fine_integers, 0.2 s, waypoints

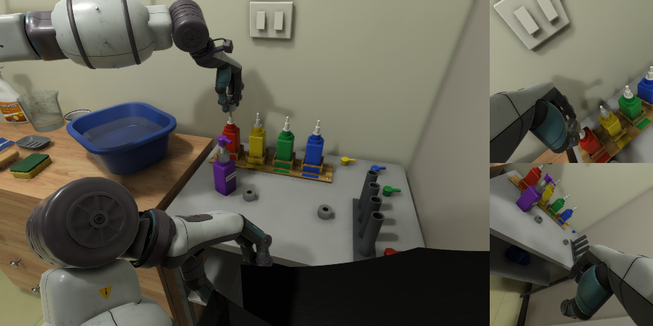R 377 -19 911, 0 -39 -92, 95 -29 12, 50, tips 22 23 154, 30 93 155, 6 93 154. L 833 240 995, 2 -3 -100, -100 0 -2, 24, tips 21 -34 153, 30 -81 155, 5 -77 154. Base. Camera 163 -145 1306, 74 37 -57, 44 -90 -2
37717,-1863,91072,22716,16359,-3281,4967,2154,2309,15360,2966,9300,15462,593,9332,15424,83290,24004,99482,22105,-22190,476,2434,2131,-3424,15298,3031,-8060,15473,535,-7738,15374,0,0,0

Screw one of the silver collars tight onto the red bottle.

37779,-1923,91118,22646,16494,-3198,4991,2161,2312,15365,2971,9290,15476,592,9352,15430,83285,24014,94868,22062,-22145,573,968,2231,-4665,15003,2927,-7168,15182,563,-7381,15227,-2,1,2
